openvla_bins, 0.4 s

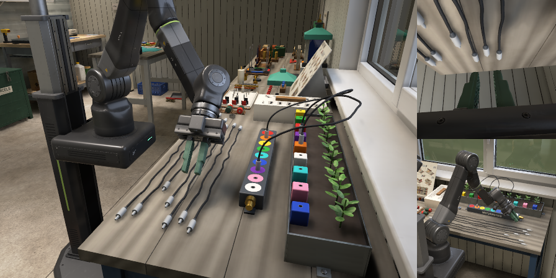R -38 66 699, -21 92 -33, 96 12 -27, 19. Base. Camera 1278, -1 -92 -39

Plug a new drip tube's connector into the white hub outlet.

126 143 130 126 126 127 45 128 128 128
